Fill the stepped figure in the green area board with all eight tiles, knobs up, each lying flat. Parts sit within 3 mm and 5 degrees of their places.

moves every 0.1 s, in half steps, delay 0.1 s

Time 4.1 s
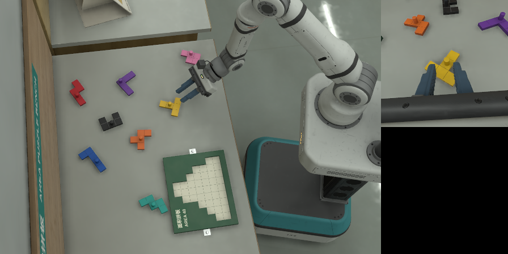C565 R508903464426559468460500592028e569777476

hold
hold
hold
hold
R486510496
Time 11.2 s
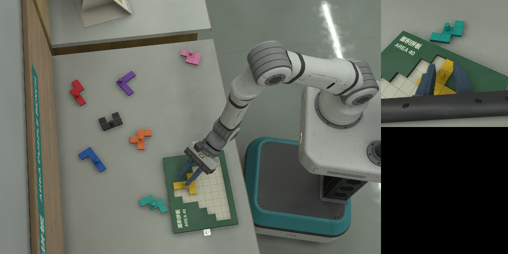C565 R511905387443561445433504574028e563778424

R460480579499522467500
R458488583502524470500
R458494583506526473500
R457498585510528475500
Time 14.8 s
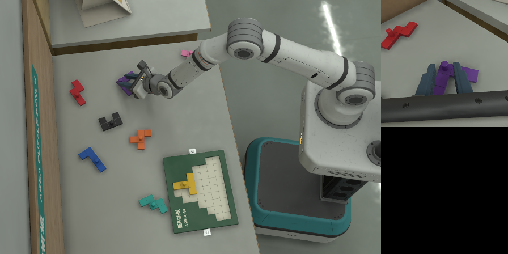C565 R457908483428556540548500587028e551796453

R480514511
hold
R498502502
hold
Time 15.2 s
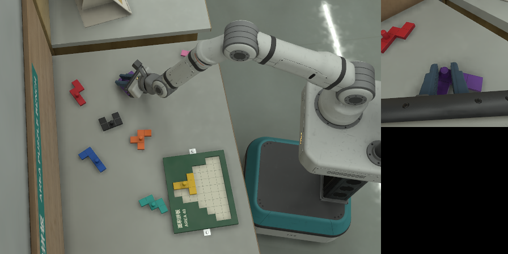C565 R454911485428556540548500588020e549802455

R500500500500500500488
hold
hold
hold
hold
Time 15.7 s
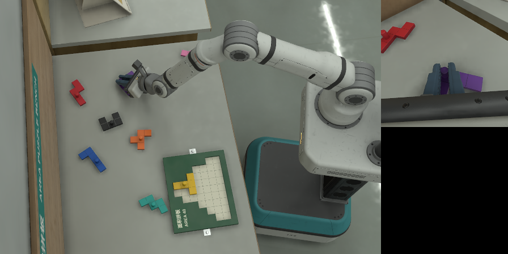C565 R454911485428556540548500588011e549802455

hold
R500500500500500500496
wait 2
R503484496
R507466491500502500500
R524450471500506500500
R542448449500510500500
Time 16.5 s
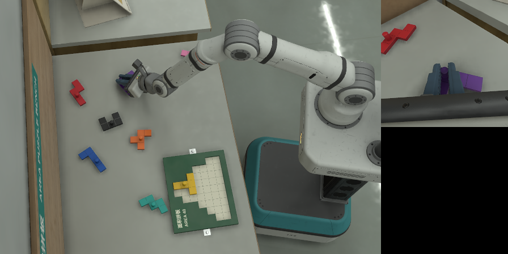C565 R454908485428556540549500587012e550799454

R557456427500514500500
R566468419500516500500
R571478413500518500500
R572486411500518500500
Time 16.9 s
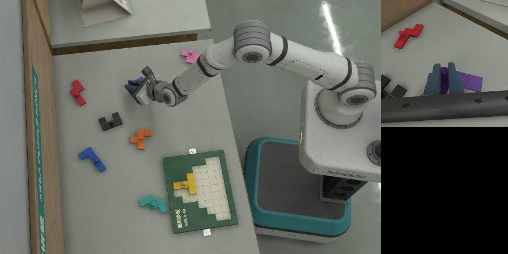C565 R465899472431556546556501583012e555788444

R572492409500518498500
R574496412500518498500
R574496412500518500500
R574498412500518500500
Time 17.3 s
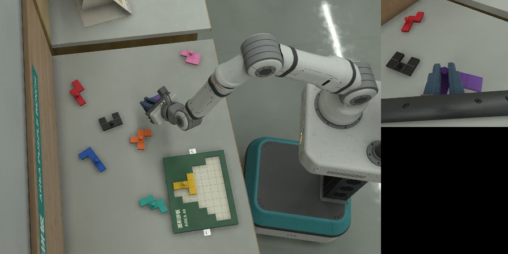C565 R480897454438557554566500575012e560782429

R572500409500518500500
R572500409500518500500
R572500411500516500500
R572500411500516500500
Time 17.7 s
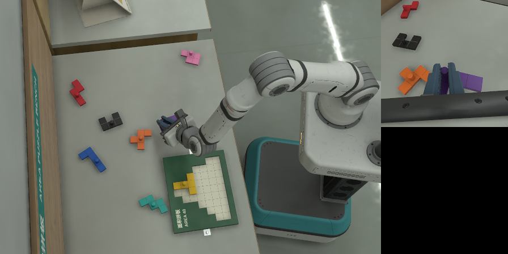C565 R494897436445557561574501567012e565780414

R572502411500518500500
R572504411500518498500
R572508411500518498500
R569514417500516500500
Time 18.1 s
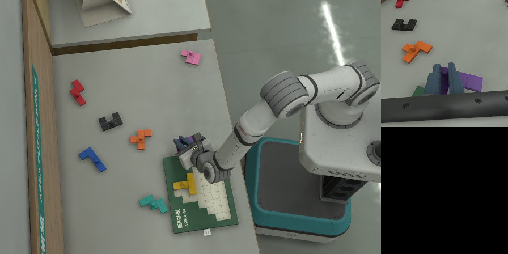C565 R509897418452557567582501558012e572781399

R557524429500514500500
R542530446500512500500
R525530467
R512526486
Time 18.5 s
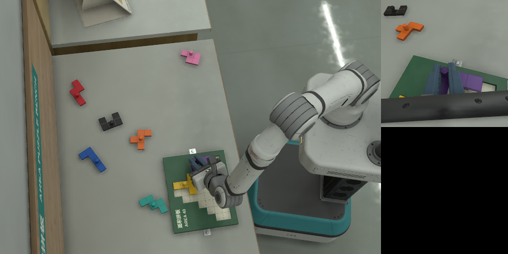C565 R521902403459556572587500549012e577785388

R505516497498500500500
hold
hold
hold
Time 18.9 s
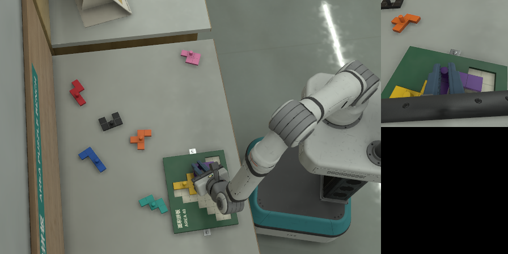C565 R523905401460557572588501548012e577788385

R500502500
R500506498
R500508498
R500510500
R500512500
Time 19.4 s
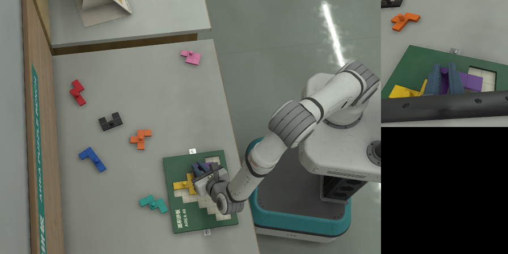C565 R523906401460557572588501548012e576789385

R500512500
R500512500
R500512500
R500508500
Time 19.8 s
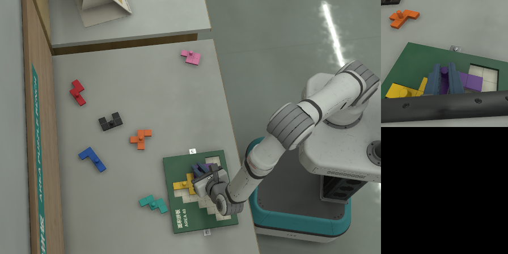C565 R523909401460557572588501548012e576791384

hold
hold
R500500500500500502517
hold
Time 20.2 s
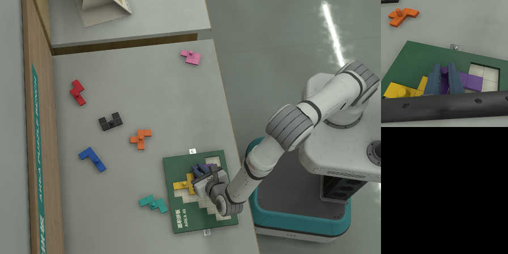C565 R523910401460557572588500548011e575792384

hold
hold
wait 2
R498486502
R489470506500502500500
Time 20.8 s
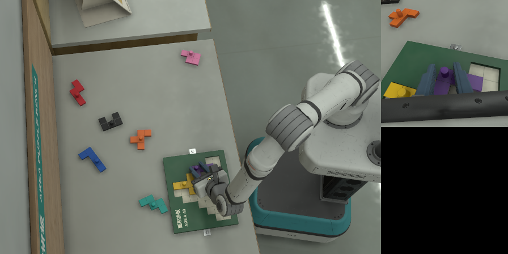C565 R523910401460557572588501548028e575792384

R465458515500506500500
R438460525500512500500
R414468534500516500500
R405478539500518498500
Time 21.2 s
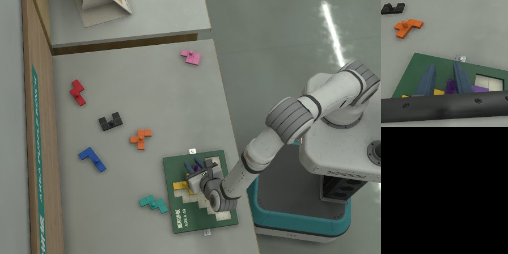C565 R516903404463557573589501545028e574789388

R401488540500518498500
R401496540498518500500
R401500540498518500500
R405504539500516500500
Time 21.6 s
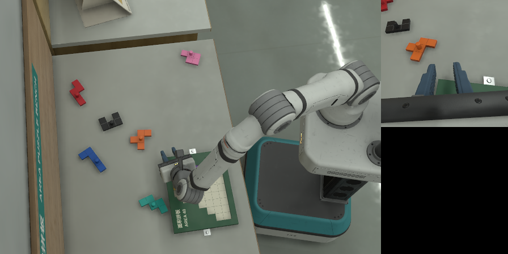C565 R497900412473558577595500533028e564795396

R420510533500514500500
R438516525500510500500
R461518517500506502500
R478520509500504502500
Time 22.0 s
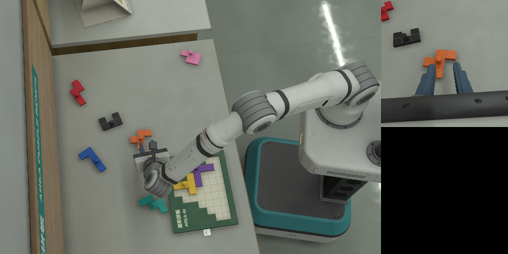C565 R480902418482558579597499522028e556808402

hold
R498506500
hold
R502500500
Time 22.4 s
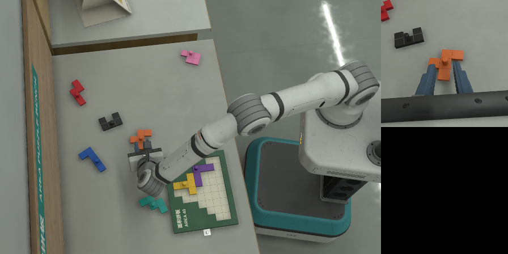C565 R477904420483558580598500520028e554813403

hold
R499504508
R497514520
R493524531
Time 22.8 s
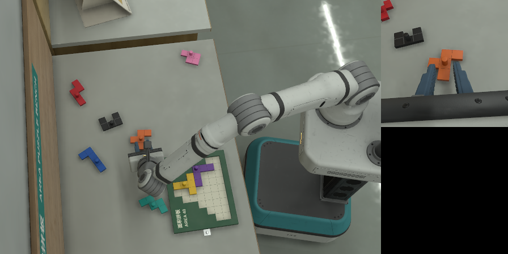C565 R477905420483558580598500521028e554813403

R493528537
R493524533500498502492
R496518526
R498508514
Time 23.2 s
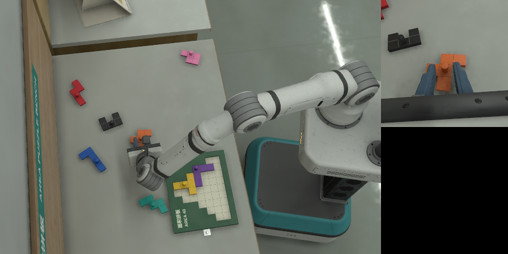C565 R476910427483558580598501521028e552815406

R499504506
hold
R500500500500500500488
hold
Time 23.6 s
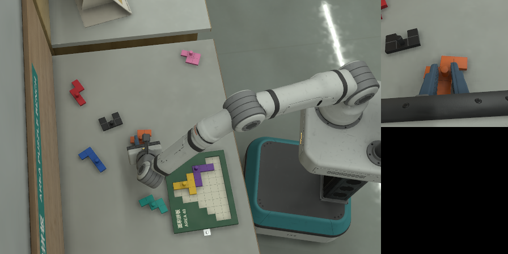C565 R475911428482558579598501521020e551816407

hold
hold
R502500500500500500496
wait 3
R500482500500498498500
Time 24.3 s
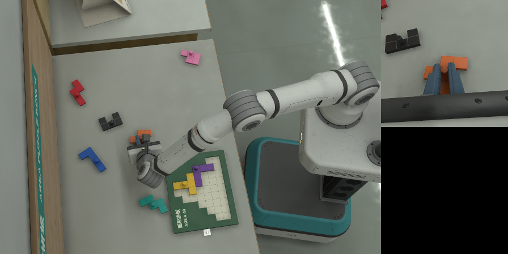C565 R475911428482558579598501521012e551816407

R502464498501494496500
R507450493499486492500
R516450490498476488500
R518458486496468483500
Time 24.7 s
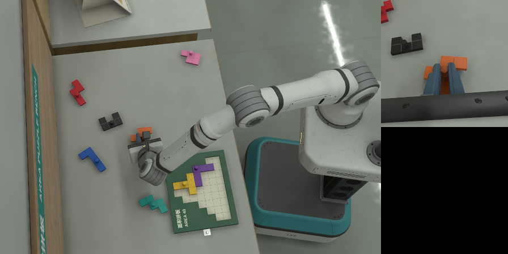C565 R476904428479559578596497528012e553810407

R520470487497466481500
R518482484497464479500
R518488484497464481500
R521490483497464481500
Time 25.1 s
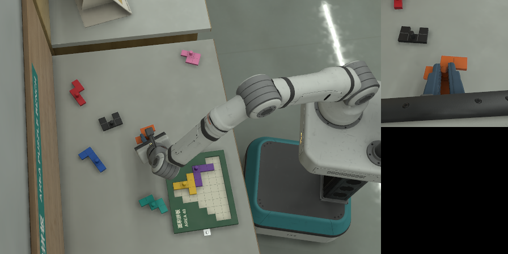C565 R480899425469564570585486551012e558796408

R520492485496464483500
R520496485496464483500
R520498485494464483500
R523498483494462483500
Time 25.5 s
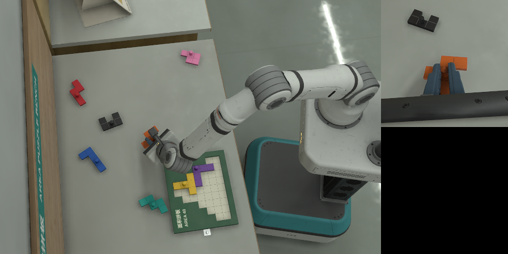C565 R484898422460570560567478571012e563787409

R523498483494462483500
R523500483496462483500
R520500485496464485500
R523500483494464485500
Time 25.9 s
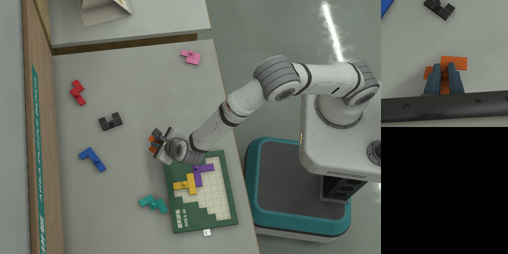C565 R489897418454576546543474586012e567779412

R523500483492462485500
R523500483494462487500
R523500483494462487500
R525500483494462487500
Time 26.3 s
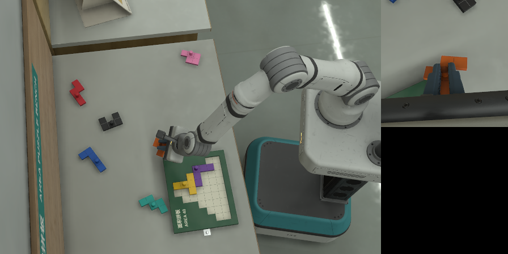C565 R493898415452582530517475595012e570773415

R525500483492462489500
R525500481491462491500
R525500481491460491500
R525500481491460491500
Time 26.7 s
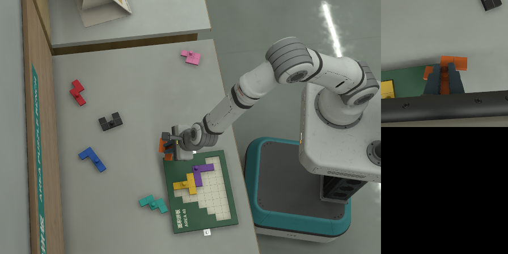C565 R498898411453587513489479597012e573769419

R525500481491462491500
R525500483491462493500
R525500481491460493500
R527500482491460493500
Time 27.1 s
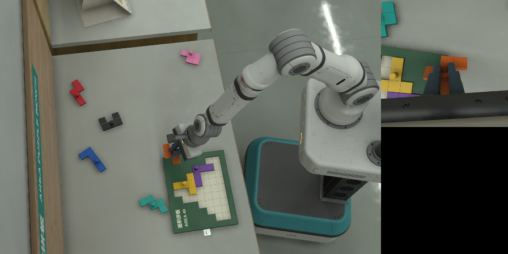C565 R503898407457590495461486591012e575766423

R527500482489462494500
R525500481488462496500
R525500481488462496500
R527500482488460496500
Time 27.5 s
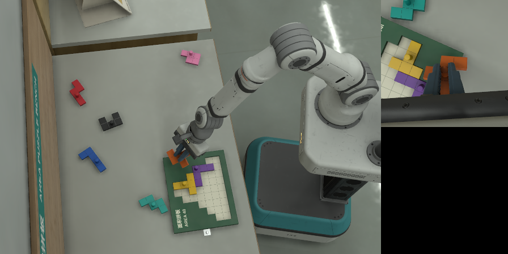C565 R508898404463590478438494578012e575764427

R527500480486460498500
R527500482486462498500
R525500481486462498500
R525498481484462500500
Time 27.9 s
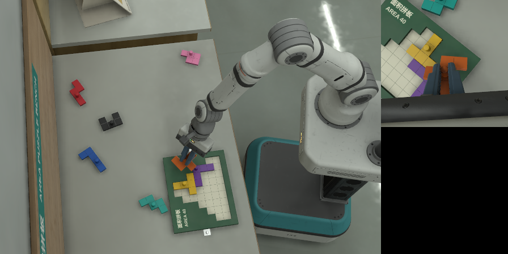C565 R513898400473588461419501558012e574765430

R525498481484462500500
R527498482484462500500
R527500482484462502500
R527500482482464501500
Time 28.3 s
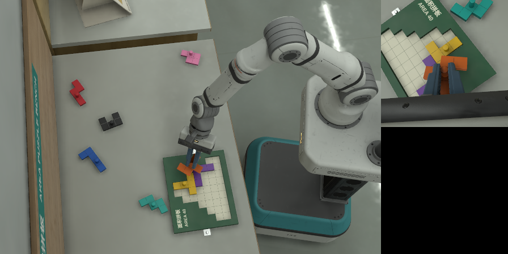C565 R519898396486583446406506534012e571767433

R525500483482464501500
R525498483481464503500
R525498483481464503500
R525498481479464503500
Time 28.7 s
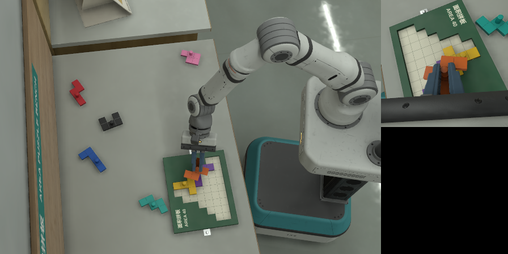C565 R524898393500576435401507508012e568771435

R525498483479464503500
R525502483479466503500
R522502485479468503500
R520508487481470503500
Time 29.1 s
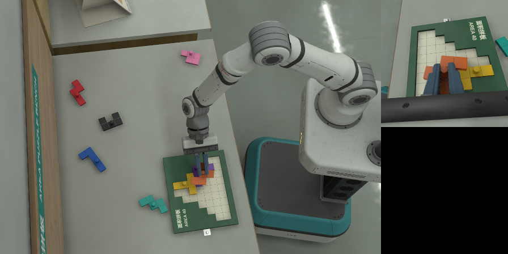C565 R529898389515566426402504483012e563776436

R516514488486476502500
R511520492490484501500
R509520495494490501500
R504514499
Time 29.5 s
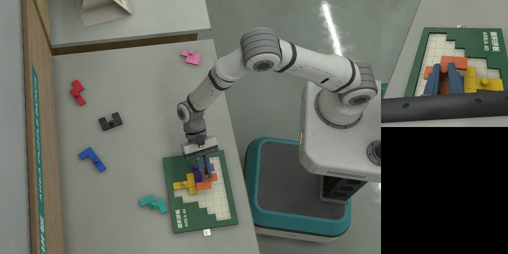C565 R532901387526559424405501468012e559782435

hold
hold
hold
R500502500
R500506500
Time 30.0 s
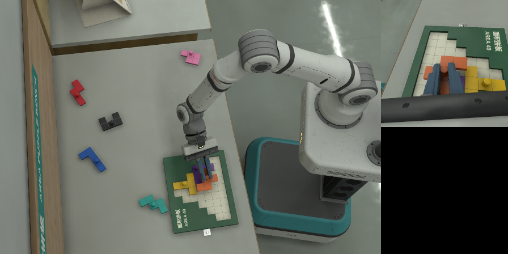C565 R532902387527559424406500467012e557784435

R500510500
R500512502
R500512502
R500512500
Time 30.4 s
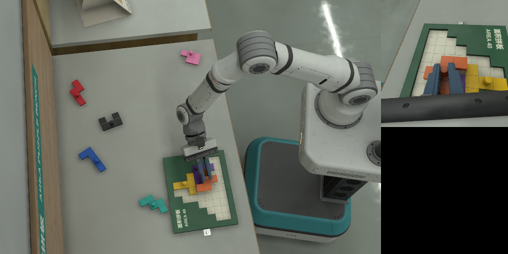C565 R532904387527559424406500467012e557786435

R500512500
R502512500
R502512500
R500512500
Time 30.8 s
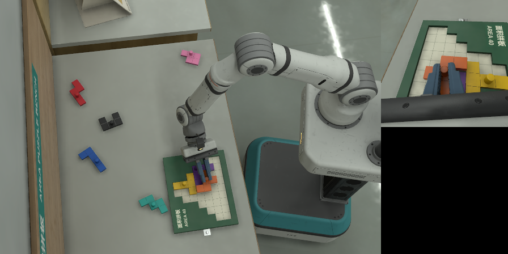C565 R532907387527559424406500467012e555788435

R500512500
R500512500
R500512500
R500510500
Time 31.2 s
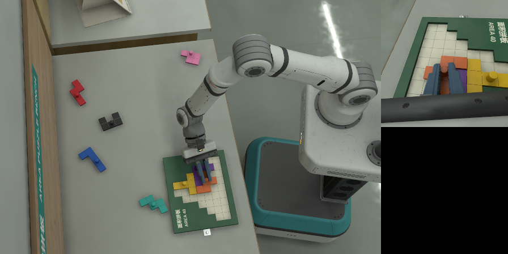C565 R532909387527559424406500467012e554790435

hold
hold
R500502500500498500517
R500500500
R500500500500500500500
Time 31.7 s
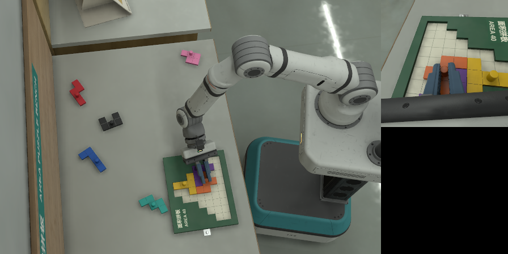C565 R532910387527558424406500466012e554791435

hold
hold
hold
hold
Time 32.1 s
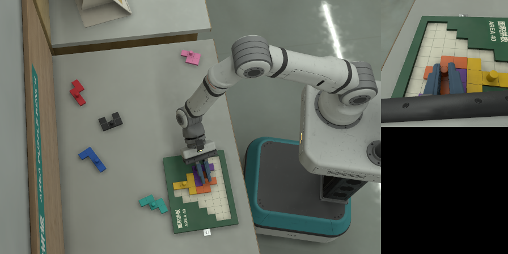C565 R532910387527559424406500467012e554791435

hold
hold
R496484501
R485468504500504500500
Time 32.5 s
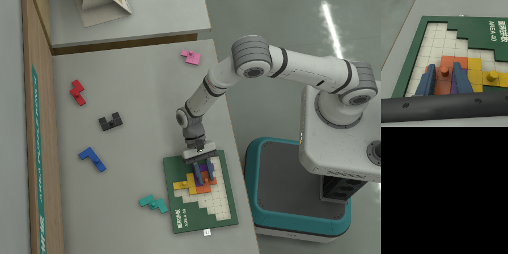C565 R532910387527559424406500466029e554791435

R456456512500510500500
R426458522500518500500
R401468530500524500500
R390480532498526500500
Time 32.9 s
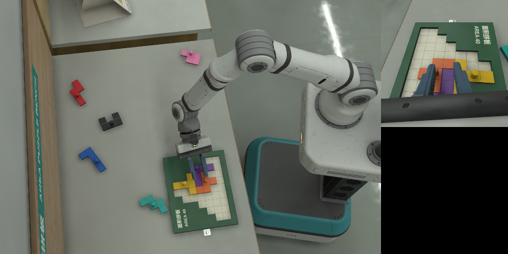C565 R524903389522559422404500473029e556787438

R386490534498526500500
R382496533498528500500
R382498533500528500500
R382498533500530502500
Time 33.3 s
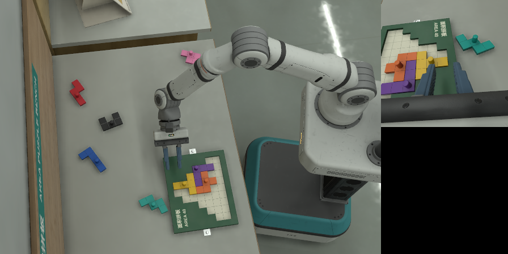C565 R501900396508558419400500490029e553792443

R382500533500528502500
R382502535498528502500
R382502535498528500500
R382500535500530500500
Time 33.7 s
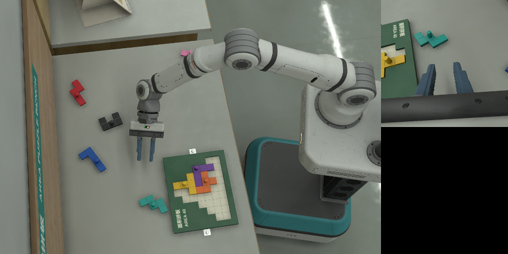C565 R477900403492557418400500510029e549802447

R384502534500530502500
R388504532500528502500
R403512528498524502500
R422518523500520502500
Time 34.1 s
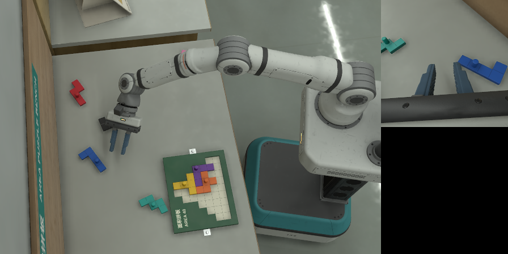C565 R454900410477557421404500529029e545815450

R452524513500514502500
R475522506
R492514501
hold
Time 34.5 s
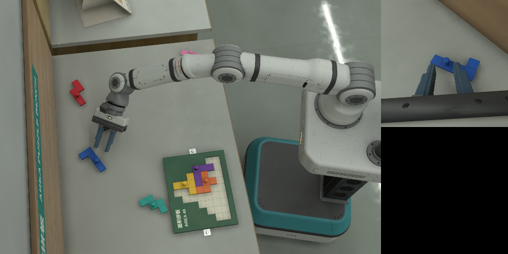C565 R443904413469556423407500538029e543827451

hold
R500500500
hold
R500500500
